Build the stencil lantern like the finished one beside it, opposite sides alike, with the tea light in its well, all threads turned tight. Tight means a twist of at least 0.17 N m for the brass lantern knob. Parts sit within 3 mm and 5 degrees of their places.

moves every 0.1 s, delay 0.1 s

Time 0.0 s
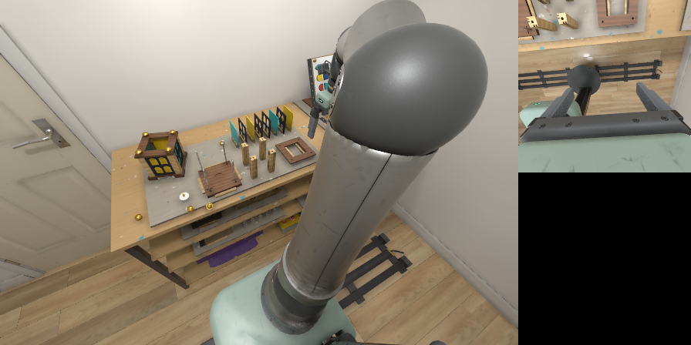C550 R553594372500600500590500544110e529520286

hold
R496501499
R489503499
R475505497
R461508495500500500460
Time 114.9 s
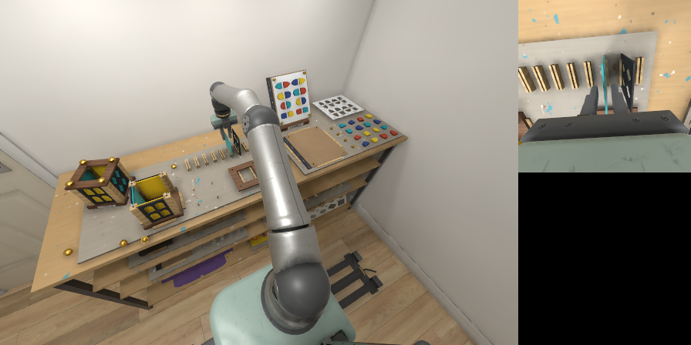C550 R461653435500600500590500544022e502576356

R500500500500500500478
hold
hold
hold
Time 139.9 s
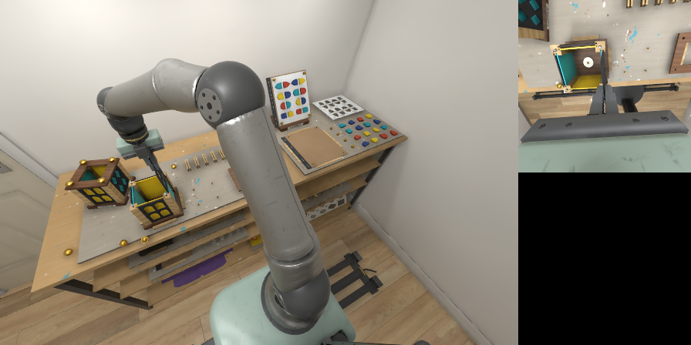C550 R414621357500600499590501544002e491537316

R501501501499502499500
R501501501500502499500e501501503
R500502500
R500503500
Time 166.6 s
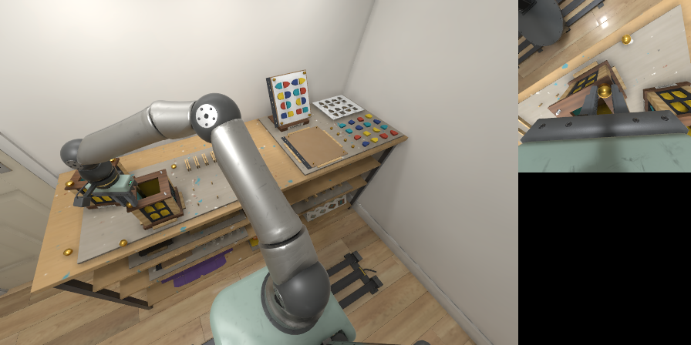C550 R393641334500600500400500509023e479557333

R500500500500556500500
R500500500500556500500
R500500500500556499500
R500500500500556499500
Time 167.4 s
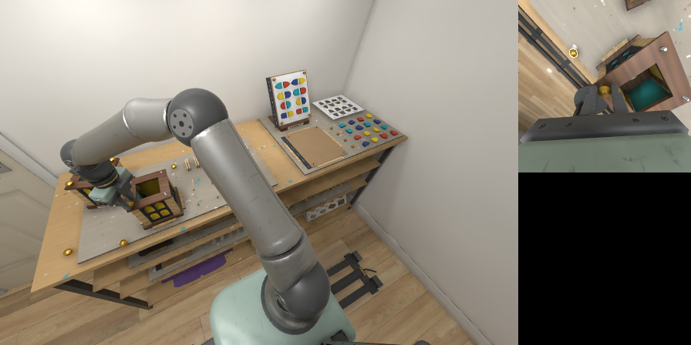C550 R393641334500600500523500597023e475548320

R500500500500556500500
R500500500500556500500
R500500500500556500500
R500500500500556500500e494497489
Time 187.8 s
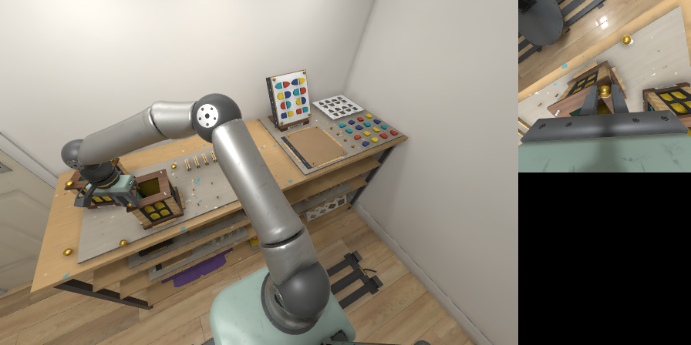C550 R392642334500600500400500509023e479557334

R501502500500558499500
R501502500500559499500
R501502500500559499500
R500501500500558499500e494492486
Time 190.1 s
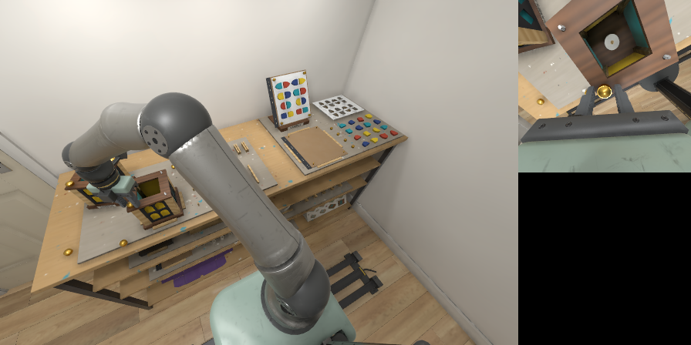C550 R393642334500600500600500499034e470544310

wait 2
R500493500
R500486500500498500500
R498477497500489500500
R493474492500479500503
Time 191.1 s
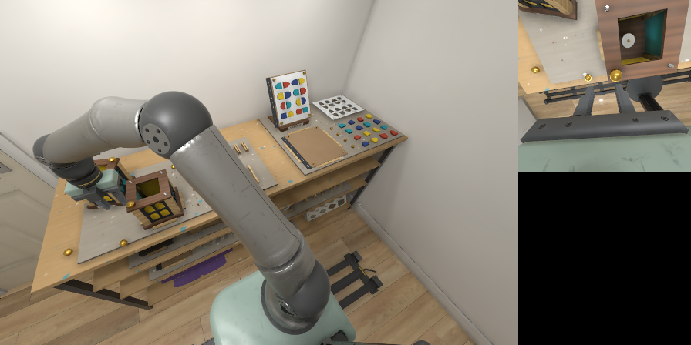C550 R386635325500600500586500551037e468546309

R480539477500448500500e480526514
R485542481500449500500e481527513
R489545486500452500500
R493544492500457501500
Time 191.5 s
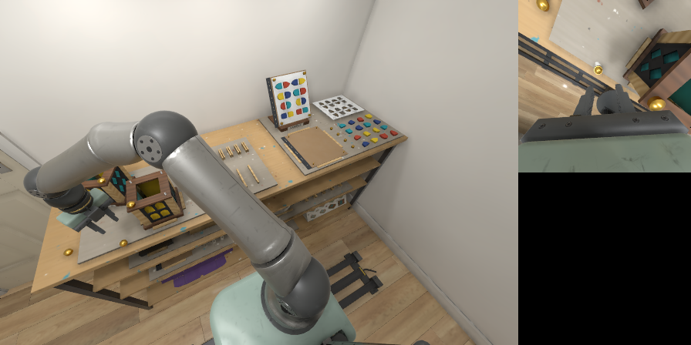C550 R378650317501600500535500594037e461555314

R497538496500472501500
R499530498500487500500
R499520499500495500500
R500512500
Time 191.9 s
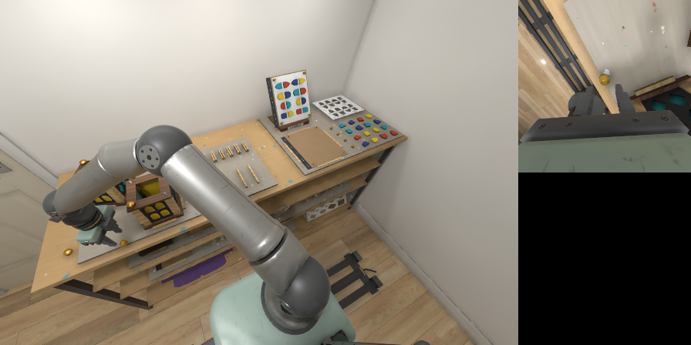C550 R376666314500600500491500600037e456565318

R501506500
hold
hold
hold
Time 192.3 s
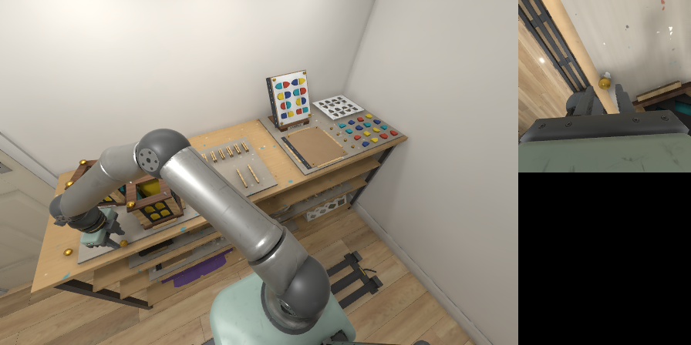C550 R376670314500600500489500599037e455567318

R499510500
R499520500
R499520500
R500513500
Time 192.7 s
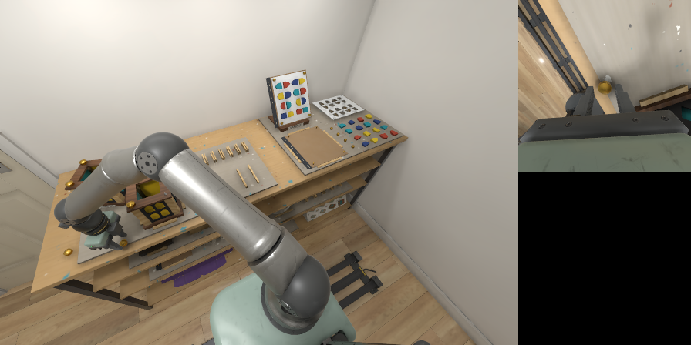C550 R376676314500600500489500599037e453570318

R500506500
hold
hold
R500500500500500500480
hold
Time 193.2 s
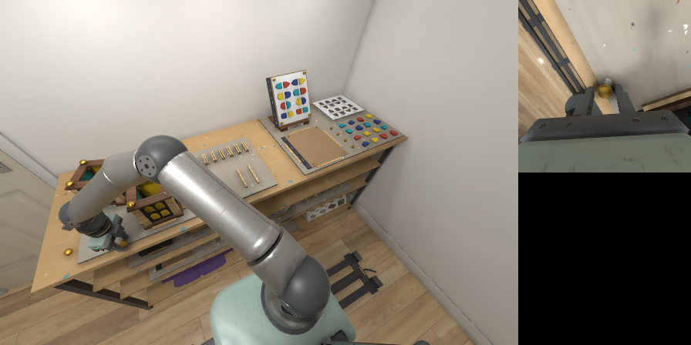C550 R376678314500600500489500599036e452571318

hold
hold
R500500500500500500493
R500500500500500500504
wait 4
R500492500
R500483500500499500500
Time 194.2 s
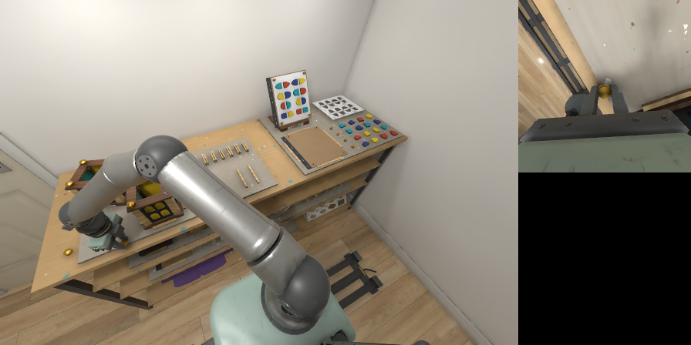C550 R376678314500600500489500599023e452571318

R500468501500493500500
R500456504500484500500e515484505
R501452508500467500500
R502455514500452500500
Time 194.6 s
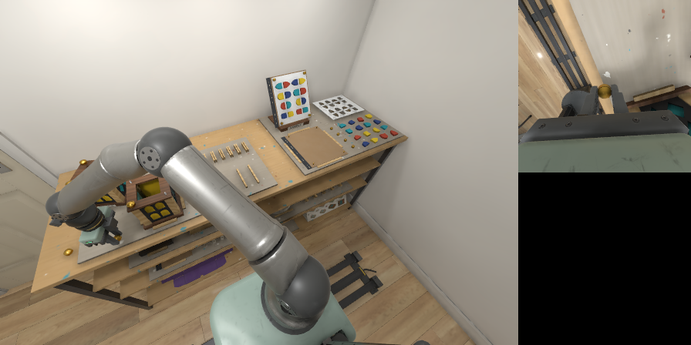C550 R376662315500600500471500596023e459564320

R502459521500445500500
R503464527500444499500
R503470534500444499500
R504476538500444500500e512511522
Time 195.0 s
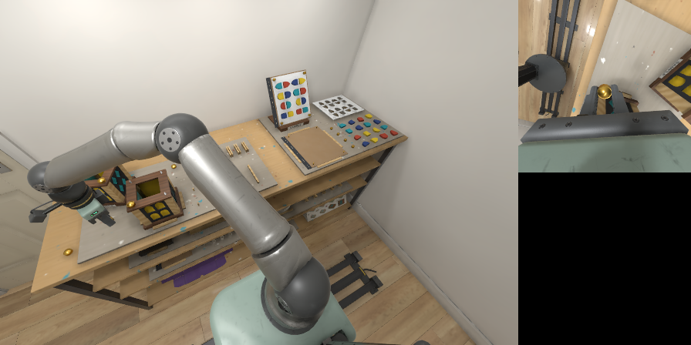C550 R377644325500600500410500544023e465563327

R505481542500444500500
R505485544500444500500
R504488543500446500500
R504490543500450500500
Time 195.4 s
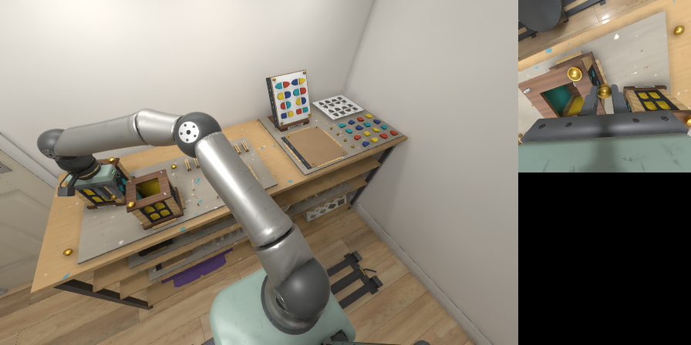C550 R379637341500600500404500471023e468568334

R504495537500465500500
R503499528500482500500
R502504515501493500500
R500509504
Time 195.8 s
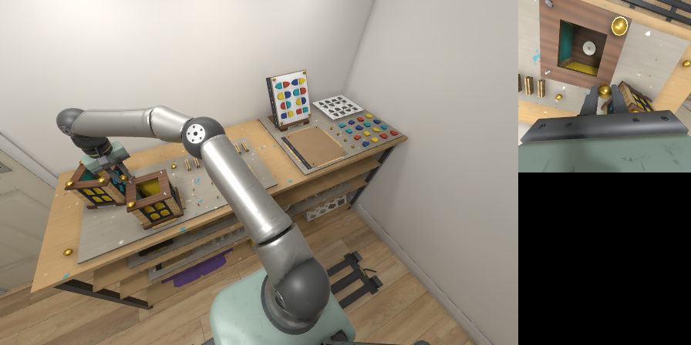C550 R381634358500600500432500426023e469574338

hold
R500502500500500500500
hold
hold
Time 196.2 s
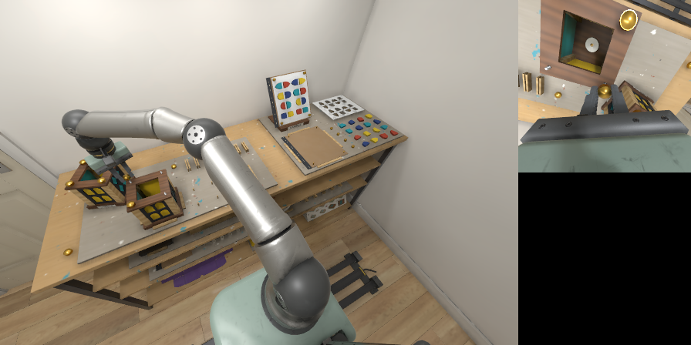C550 R381637359500600500434500425023e469574339

R499505499
R499509499499499501500
R500510500
R501508501500500500500
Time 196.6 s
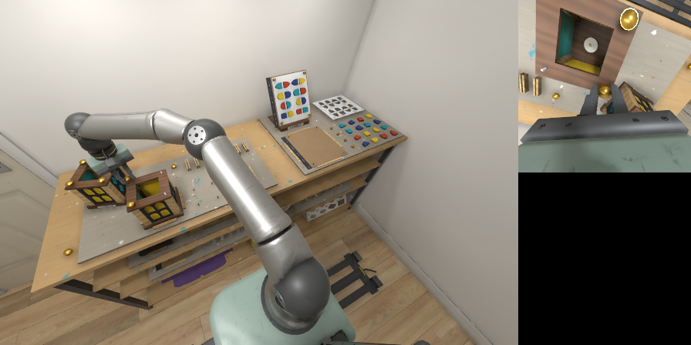C550 R381639359500600500434499425023e469575339

R500506500
R499504500
R500502500
hold
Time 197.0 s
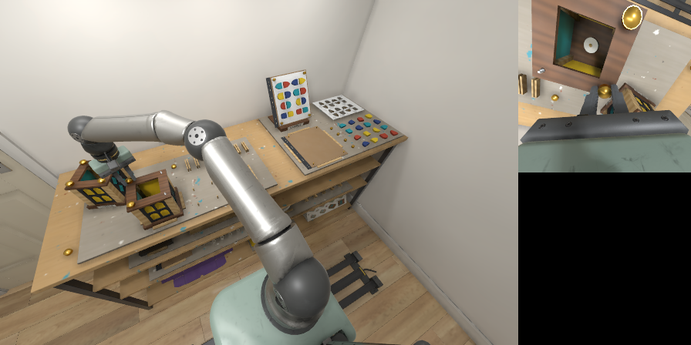C550 R381641359500600500434500425023e469576340

hold
R500501500500523500500e500500500
R500501500500547500500
R500501500500555500500
R500501500500555500500
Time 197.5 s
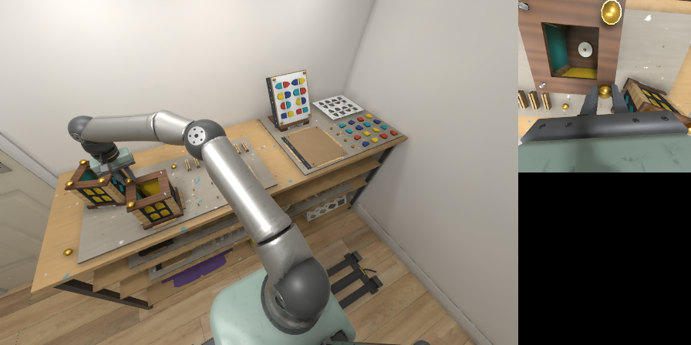C550 R381641359500600500412500452023e469575339

R500501500500555500500e498494495
R500501500500555500500
R500501500500555500500
R500501500500555500500
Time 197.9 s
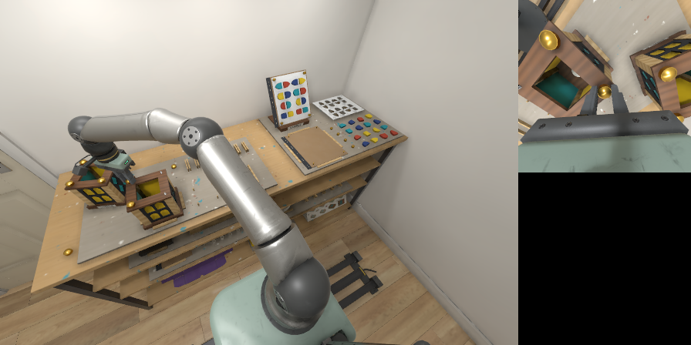C550 R381641359500600500410500543023e467571335

R501501500500555500500
R501501500500555500500e496494494
R501501500500555500500
R501501500500555500500
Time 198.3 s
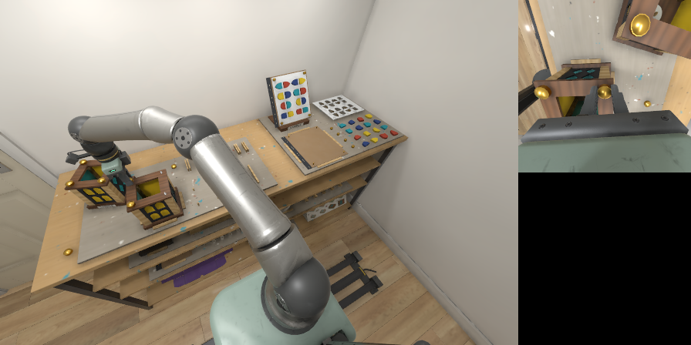C550 R381642359500600500461500592023e466569333

R501501500500555499500
R501501500500555499500
R501501500500555499500e496497494
R501501499500555500500
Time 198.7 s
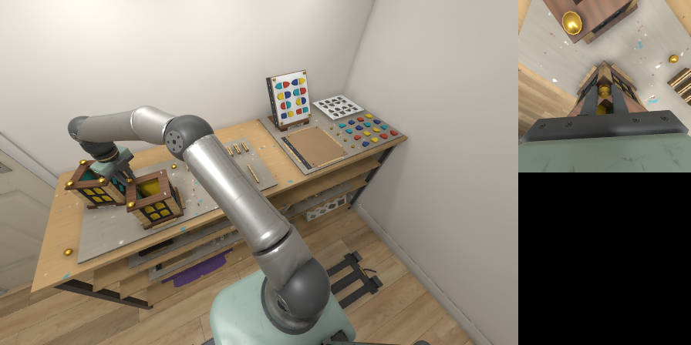C550 R381642359500600500552500585023e464566328

R501501499500554500500
R500501499500555500500
R500501499499555500500
R500501499499555500500
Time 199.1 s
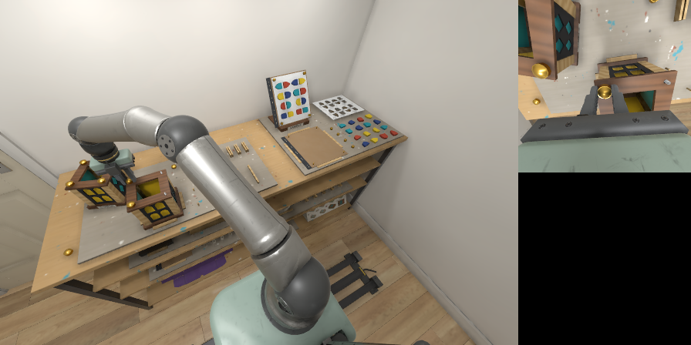C550 R381642359500600500598500518023e462564324

R500501499500555500500
R500501499500555500500e496498493
R500501499500555500500
R500501500500555500500
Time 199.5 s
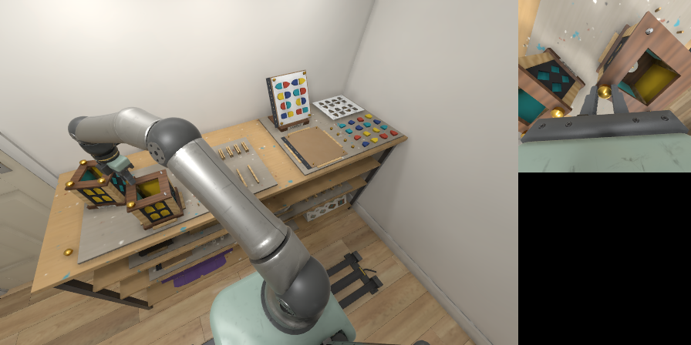C550 R381642359500600500579500439023e460562320

R500501500500554500500
R500501500500551500500
R500501500500532500500
R500501500500511500510
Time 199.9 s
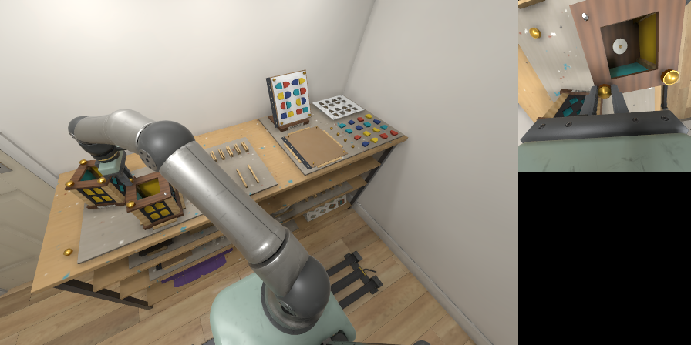C550 R381642359500600500521500402023e458561317

R500501500500501500507
R500501500500496500500
R500500500500476500500
R500500500500455500500
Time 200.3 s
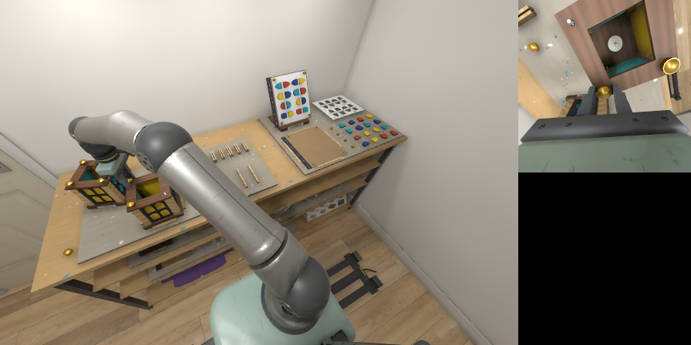C550 R381642359500600500513500401030e458561316

R500500500500445500500
R500500500500443500500e507504513
R500500500500444500500
R500500501500444500500
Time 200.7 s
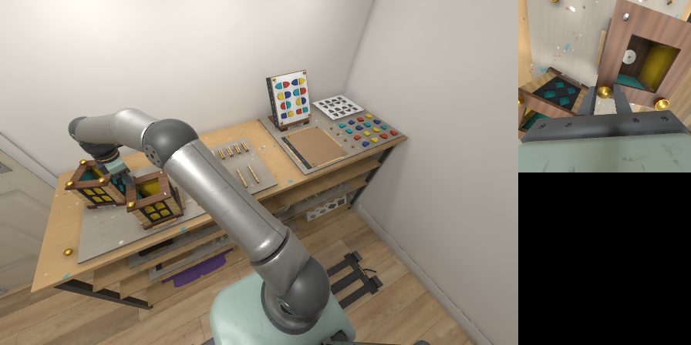C550 R381642359500600500584500446030e461563322

R500499500500444500500
R500499500500444500500
R500500500500444499500
R500501499500444499500
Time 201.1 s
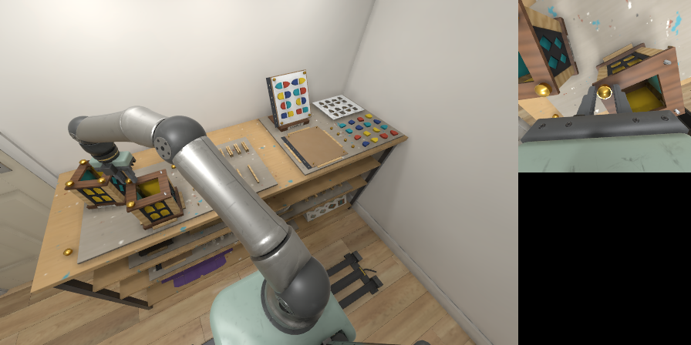C550 R381642359500600500596500528030e462564325

R500500500500444500500e506505512
R500499500500444500500
R500500501500444500500
R500501500499443500500
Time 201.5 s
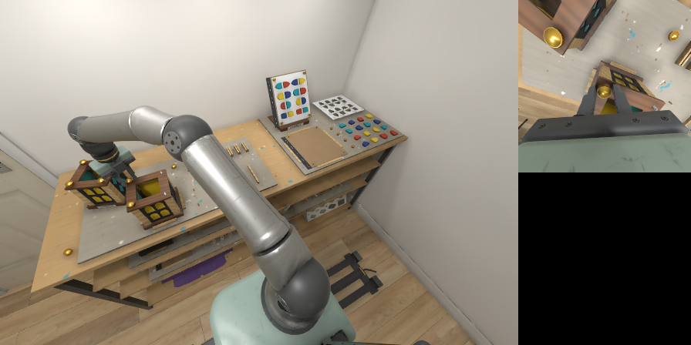C550 R381642359500600501551499586030e464566329

R500500500500443500500
R500500500500444500500
R500500499500444500500e504508510
R500500500500444500500
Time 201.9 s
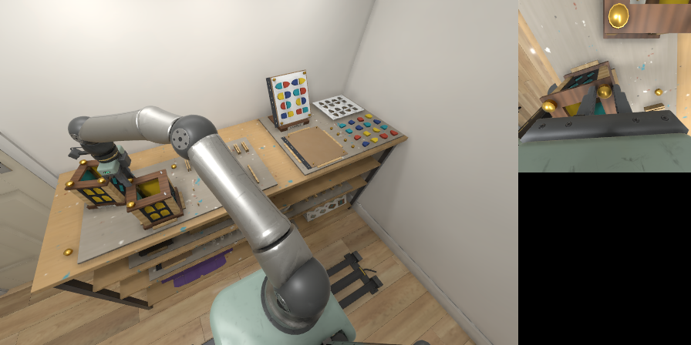C550 R381642359500600500468500595030e466568332

R500500500500444500500
R500500499500444500500
R500500501500444500500
R500500501500444500500e503510509
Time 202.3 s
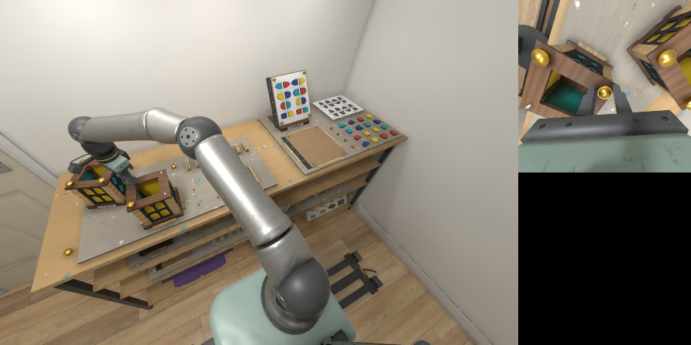C550 R381642359500600500404500528030e468572336

R499500500500443500500
R500500500500444500500
R500500499500444500500
R500500500500448500500
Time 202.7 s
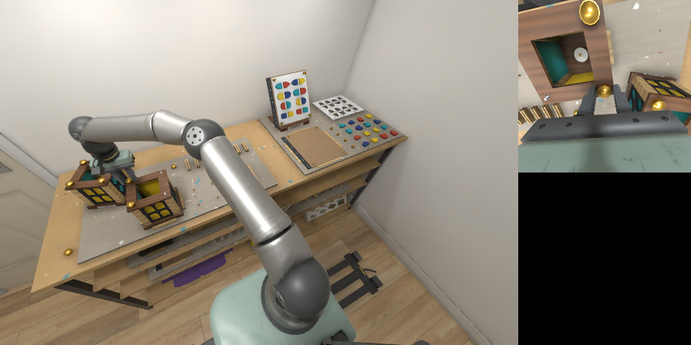C550 R381642359500600500411500455030e469575339

R500500500500467500500e502507505
R500500500500489500487
hold
hold
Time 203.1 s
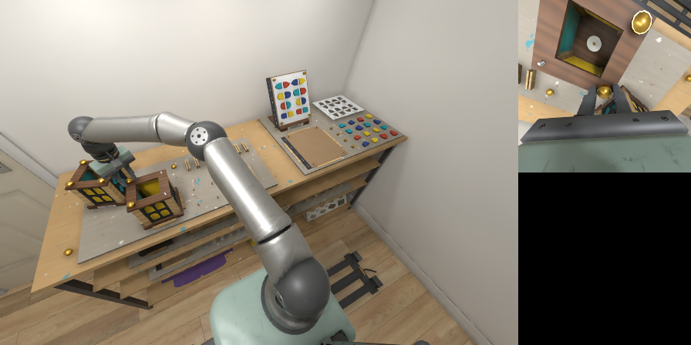C550 R381642359500600500444500417023e469578341

hold
R500500500500500500493
R500500500500500500504
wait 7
R500500500500523500500
R500500500500547500500
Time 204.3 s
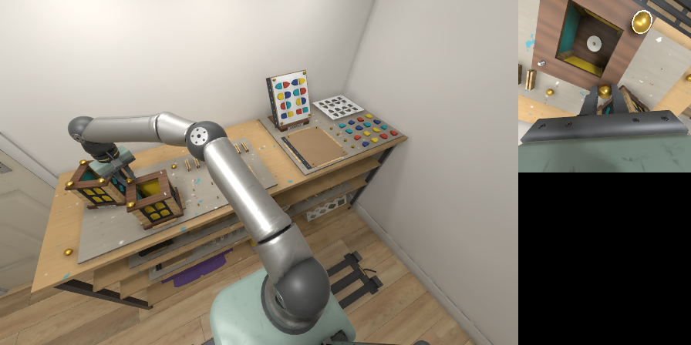C550 R381642359500600500433500426023e469577340

R500500500500555500500
R500500500500556500500
R500500500500556500500e499494495
R500500500500556500500
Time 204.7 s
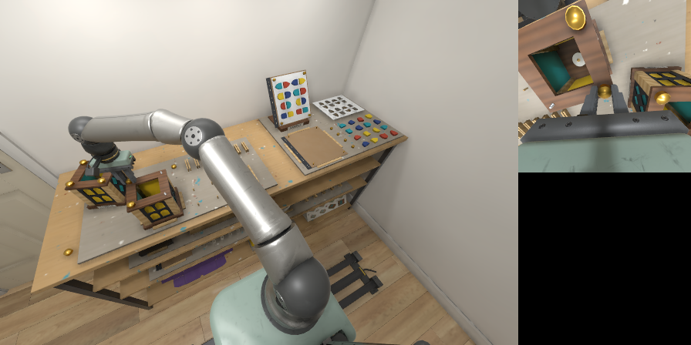C550 R381642359500600500400500501023e468573338

R500500500500556500500
R500500500500556500500
R500500500500556500500
R500500500500557500500e497494493
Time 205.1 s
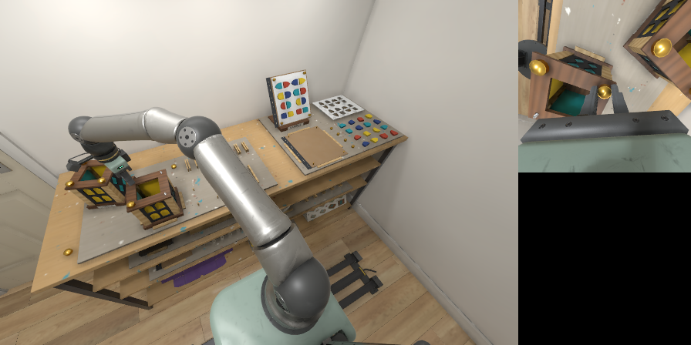C550 R381642359500600500427500569023e467571335

R500500500500557499500
R500500500500556499500
R501500500500556500500
R501500500500556500500
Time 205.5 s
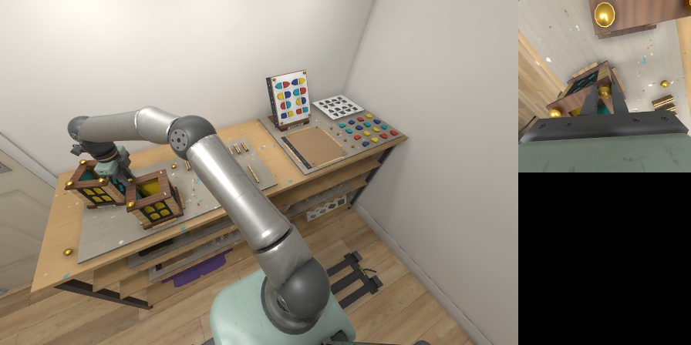C550 R381642359500600500516500599023e465567330

R501500500500556499500e496496493
R500500500500556499500
R500500500500556500500
R500500500500556500500
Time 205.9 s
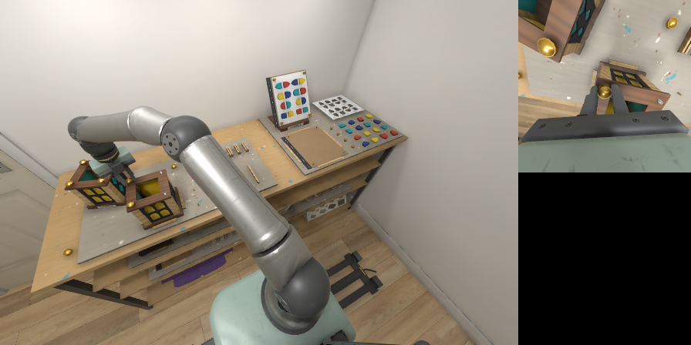C550 R381642359500600500579500562023e464566328

R500500500500556500500
R500500500500556500500
R500500500500556500500e496497493
R500500500500556500500
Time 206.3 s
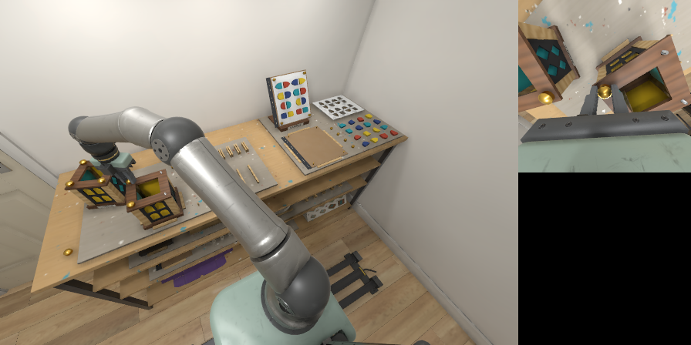C550 R381642359500600500596500471023e461563322

R500500500500556500500
R500500500500556500500
R500500500500556500500
R500500500500552499500
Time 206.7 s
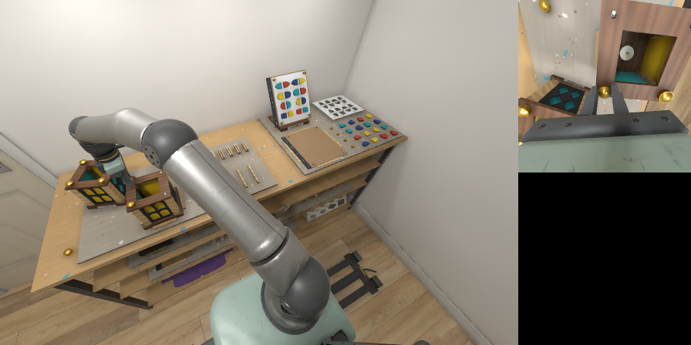C550 R381642359500600500541500409023e459562318

R500500500500533500500
R500500500500511500510
R500500500500501500507
R500500500500500500500
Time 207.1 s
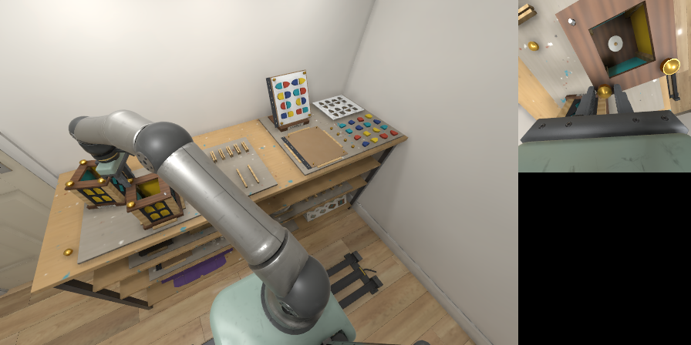C550 R381642359500600500513500401031e458561316

hold
R500500500500496500500
R500500500500475500500e504502507
R500500500500453500500
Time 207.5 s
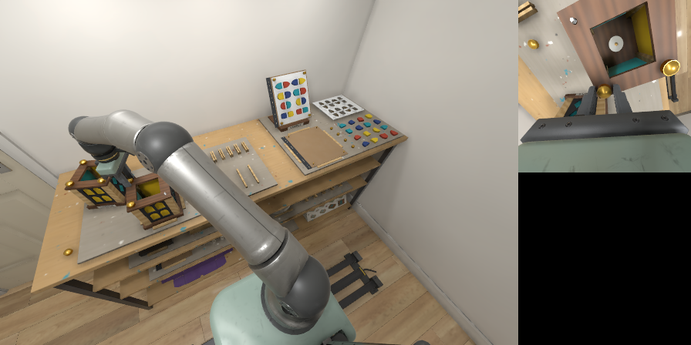C550 R381642359500600500529500404030e458562318

R500500501500443500500
R500500500500442500500
R500501500500442500500
R500500500500441500500
